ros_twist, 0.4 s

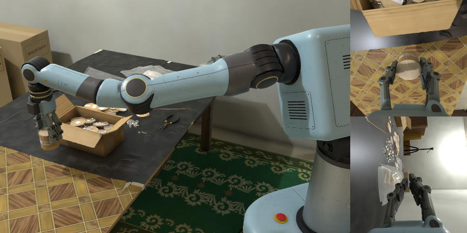R 760 89 547, 23 97 -5, 3 5 100, 3. L 416 817 544, -1 -1 -100, -81 -59 1, 53. Camera -774 849 1269, 81 -32 -50, -36 -93 1

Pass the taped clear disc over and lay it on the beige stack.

right_twist: {linear: {x: 0.000, y: 0.000, z: 0.000}, angular: {x: 0.00, y: 0.00, z: 0.00}}
right_gripper: {position: 0.000}
left_twist: {linear: {x: 0.055, y: -0.007, z: 0.058}, angular: {x: 0.00, y: 0.00, z: 0.00}}
left_gripper: {position: 0.050}
